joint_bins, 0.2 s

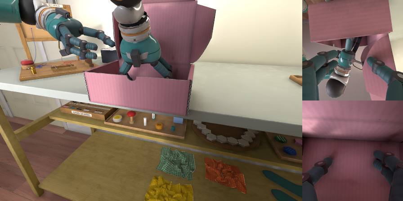R joints 114 13 -82 76 -121 82 -5, 545 146 802, 46 0 -89, 10 -99 5, 83, tips 0 -50 146, 12 50 146, -12 50 147. L joints 58 76 -28 80 -34 79 -6, 520 264 905, -2 -93 -38, 98 -8 16, 59, tips 0 38 145, 12 -38 147, -12 -38 147. Torso joints 381. Base. Head 17 25. Camera 181 26 936, 86 26 -43, 29 -96 0

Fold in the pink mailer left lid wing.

128 128 128 128 128 128 128 174 128 128 128 128 128 128 128 128 128 122 133 132 118 133 141 119 119 128 128 128 128 128 128 128 128 128 128 128 128 128 128 128
